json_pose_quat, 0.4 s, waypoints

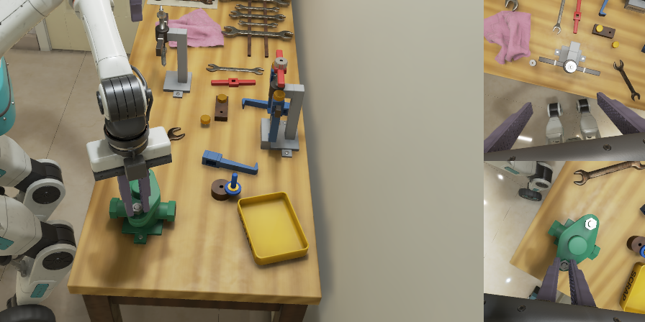R 331 -491 104, 0 0 -100, 100 2 0, 18. L 441 -4 237, 0 0 -100, 0 -100 0, 128. Base. Camera 249 -1085 863, 30 62 -73, 93 -36 7
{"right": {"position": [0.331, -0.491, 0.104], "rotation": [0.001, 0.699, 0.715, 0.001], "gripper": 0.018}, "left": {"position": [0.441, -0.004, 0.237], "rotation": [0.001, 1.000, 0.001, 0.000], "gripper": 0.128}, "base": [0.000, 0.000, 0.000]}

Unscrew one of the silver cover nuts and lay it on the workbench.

{"right": {"rotation": [0.001, 0.322, 0.947, 0.001], "gripper": 0.000}}
